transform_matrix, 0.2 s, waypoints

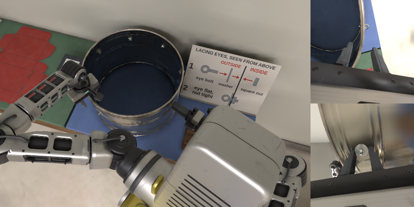R 356 227 204, -4 100 0, 0 0 -100, 30. L 138 492 268, 0 0 -100, -99 15 0, 44. Base. Camera -7 46 1117, 32 25 -91, 64 -77 1
right matrix: 0.999 -0.004 -0.037 0.356 0.037 0.002 0.999 0.227 -0.004 -1.000 0.002 0.204; gripper: 0.030
left matrix: -0.155 -0.988 0.004 0.138 -0.988 0.155 0.005 0.492 -0.006 -0.003 -1.000 0.268; gripper: 0.044
base: 0.000 0.000 0.000

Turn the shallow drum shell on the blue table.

right matrix: 0.999 -0.005 -0.038 0.356 0.038 0.002 0.999 0.228 -0.005 -1.000 0.002 0.204; gripper: 0.000
left matrix: -0.154 -0.988 0.004 0.138 -0.988 0.154 0.005 0.492 -0.005 -0.003 -1.000 0.268; gripper: 0.004
